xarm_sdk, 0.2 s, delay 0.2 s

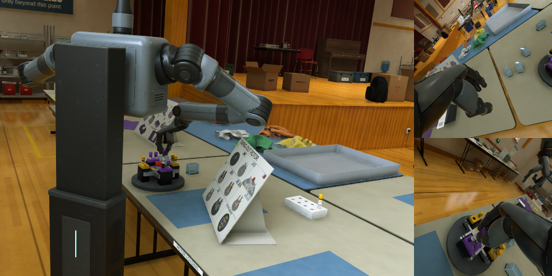R 406 9 973, 0 4 -100, 15 99 4, 6, tips 17 36 123, 25 58 125, 6 59 125, -14 43 57. L 590 361 1089, 0 0 -100, -89 46 0, 39, tips 17 -19 124, 26 -74 125, 6 -75 124, -13 -40 66. Base. Camera -1066 -732 1425, 91 34 -23, 37 -93 8
right.set_servo_cartesian([406.2, 8.6, 972.8, 178.0, -0.5, 171.2])
right.set_gripper_position(54)
right.move_thumb(16.8, 36.2, 123.4)
right.move_index(24.5, 58.4, 124.5)
right.move_middle(5.6, 59.2, 124.7)
right.move_ring(-13.5, 42.7, 56.6)
left.set_servo_cartesian([590.4, 361.1, 1089.4, 179.9, -0.1, -117.6])
left.set_gripper_position(344)
left.move_thumb(16.7, -19.2, 123.5)
left.move_index(26.0, -74.5, 124.8)
left.move_middle(5.6, -74.6, 124.4)
left.move_ring(-13.1, -40.1, 66.2)
base.move(0.0, 0.0, 0.0)

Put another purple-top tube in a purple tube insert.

right.set_servo_cartesian([405.8, 8.8, 934.2, 178.0, -0.5, 171.2])
right.set_gripper_position(0)
right.move_thumb(17.8, 48.9, 119.0)
right.move_index(24.1, 53.2, 122.8)
right.move_middle(5.6, 52.0, 121.8)
right.move_ring(-13.5, 42.8, 56.7)
left.set_servo_cartesian([590.5, 361.5, 1089.2, 179.9, -0.1, -117.6])
left.set_gripper_position(345)
left.move_thumb(16.6, -19.4, 123.5)
left.move_index(25.9, -74.4, 124.8)
left.move_middle(5.6, -75.2, 124.4)
left.move_ring(-13.4, -40.9, 65.5)
